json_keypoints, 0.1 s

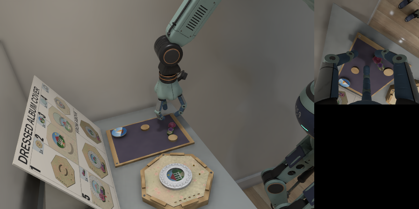R 537 -8 57, 7 -16 -98, -38 91 -18, 46, tips 0 -31 146, 27 15 146, -27 15 146. Base. Camera 481 736 539, 11 -85 -51, -99 -7 -9
{"arm": {"points": [528.0, 11.9, 174.8, 549.1, -37.8, 62.7, 523.9, 22.2, 50.8], "thumb": [0.0, -31.4, 146.2], "index": [26.8, 15.4, 146.0], "middle": [-26.8, 15.4, 146.2]}, "base": [0.0, 0.0, 0.000]}

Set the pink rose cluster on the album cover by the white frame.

{"arm": {"points": [520.9, 29.4, 161.1, 539.7, -18.7, 48.5, 518.0, 37.7, 37.5], "thumb": [0.0, -28.9, 146.7], "index": [25.0, 14.6, 146.4], "middle": [-25.0, 14.6, 146.6]}, "base": [0.1, 0.0, 0.000]}
